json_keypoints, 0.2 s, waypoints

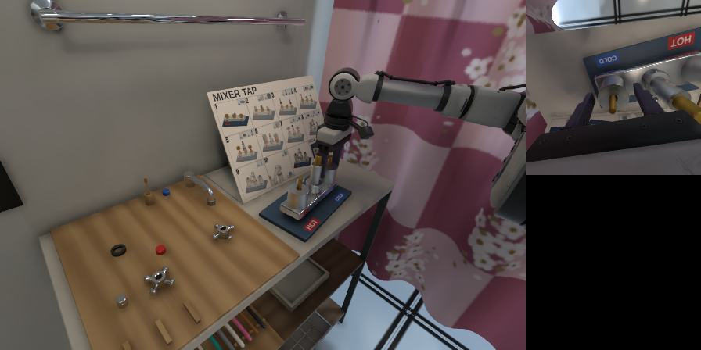R 656 -162 88, -2 0 -100, -30 96 0, 69. Base. Camera 232 351 451, 70 -49 -53, -54 -84 5
{"arm": {"points": [657.9, -161.2, 208.3, 669.2, -204.4, 88.2, 642.8, -118.9, 88.4]}, "base": [0.0, 0.0, 0.000]}

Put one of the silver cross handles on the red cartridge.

{"arm": {"points": [657.9, -161.3, 231.3, 669.2, -204.4, 111.2, 642.8, -118.9, 111.4]}}
